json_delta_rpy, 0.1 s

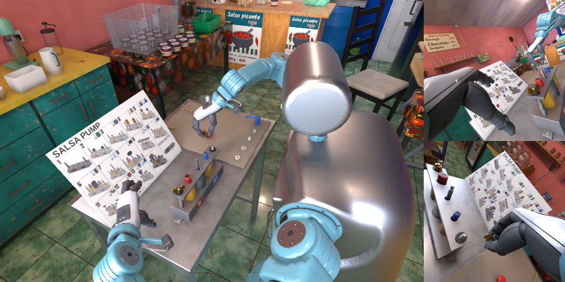R 464 -173 153, 1 0 -100, 91 40 1, 9, tips 16 34 124, 21 58 125, 4 56 126. L 487 193 176, 15 -62 -77, -64 53 -56, 96, tips 15 12 123, 21 -106 124, 4 -106 125. Base. Camera 153 509 730, 30 -71 -63, -93 -36 -3

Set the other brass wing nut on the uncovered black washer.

{"right": {"position": {"x": -11.6, "y": 11.1, "z": 2.8}, "rotation": {"roll": 0.0, "pitch": 0.1, "yaw": -1.9}, "grip": 0.00}}
